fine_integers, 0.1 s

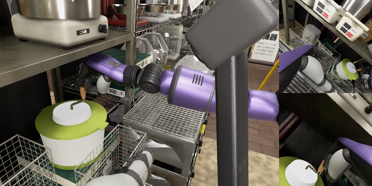R 1092 -377 598, 72 -1 -69, 69 -1 72, 0, tips 37 77 141, 30 85 218, 11 76 130, -18 70 116, -39 68 105. L 702 75 701, 40 -78 -48, -73 -58 35, 168, tips 26 18 216, 37 -182 218, 7 -183 219, -22 -184 213, -49 -181 180. Camera 553 232 964, 35 -83 -44, -91 -41 5
109186,-37681,59845,17628,17272,7372,0,3708,7731,14054,2986,8493,21834,1059,7596,12989,-1766,7013,11553,-3874,6766,10455,70248,7496,70091,20946,-7576,9631,16800,2627,1848,21620,3687,-18235,21832,695,-18293,21925,-2194,-18399,21274,-4912,-18075,18002

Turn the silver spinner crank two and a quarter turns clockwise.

106344,-37288,59666,17632,17306,7333,0,3777,7767,14098,2990,8372,21826,1057,7598,12981,-1769,7015,11543,-3870,6732,10530,70236,7512,70094,20949,-7572,9651,16800,2626,1848,21620,3688,-18234,21832,695,-18292,21926,-2195,-18399,21274,-4913,-18074,18003
